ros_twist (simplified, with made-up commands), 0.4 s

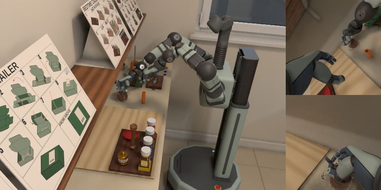R 606 114 77, 1 63 -78, 100 1 2, 0, tips 14 29 90, 16 46 92, 6 37 54, -9 35 49. L 442 199 210, 0 0 -100, -100 1 0, 46, tips 13 -10 104, 20 -69 106, 5 -69 105, -9 -34 55. Base. Camera 330 1644 977, 8 -86 -51, -99 -13 6

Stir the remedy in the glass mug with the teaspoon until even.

right_twist: {linear: {x: 0.019, y: -0.014, z: 0.025}, angular: {x: 0.35, y: -0.05, z: -0.44}}
right_gripper: {position: 0.000}
right_thumb: {thumb_x: 0.000, thumb_y: 0.000, thumb_z: 0.000}
right_index: {index_x: 0.000, index_y: 0.000, index_z: 0.000}
right_middle: {middle_x: 0.000, middle_y: 0.000, middle_z: 0.000}
right_ring: {ring_x: 0.000, ring_y: 0.000, ring_z: 0.000}
left_twist: {linear: {x: 0.000, y: 0.000, z: 0.000}, angular: {x: 0.00, y: 0.00, z: 0.00}}
left_gripper: {position: 0.047}
left_thumb: {thumb_x: 0.000, thumb_y: 0.000, thumb_z: 0.000}
left_index: {index_x: 0.000, index_y: 0.000, index_z: 0.000}
left_middle: {middle_x: 0.000, middle_y: 0.000, middle_z: 0.000}
left_ring: {ring_x: 0.000, ring_y: 0.000, ring_z: 0.000}
cmd_vel: {linear: {x: 0.000, y: 0.000}, angular: {z: 0.000}}
